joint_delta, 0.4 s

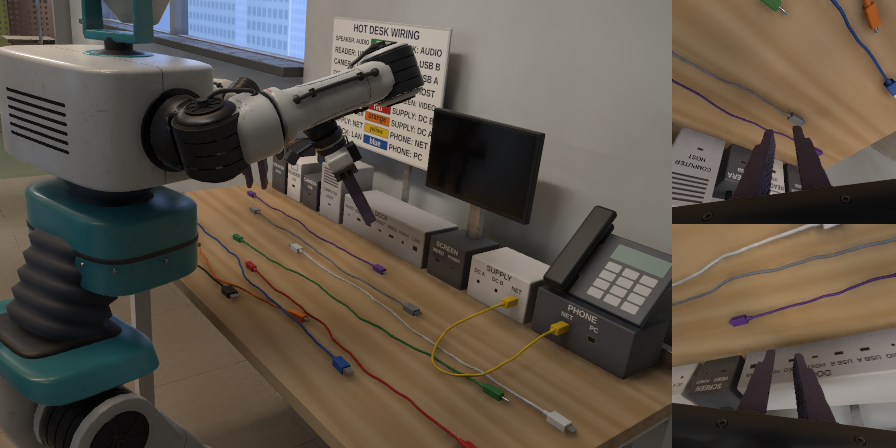R joints 107 18 -116 95 -103 82 -61, 552 -149 857, 38 -34 -86, 67 74 1, 25. L joints 87 31 -89 108 58 -99 104, 528 166 862, 44 26 -86, -51 86 0, 25. Torso joints 276. Base. Camera -480 -869 1284, 74 58 -34, 63 -77 6

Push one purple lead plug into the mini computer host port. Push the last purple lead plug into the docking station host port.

R495497499492510518536500 L497502501473497501502500 B500500500
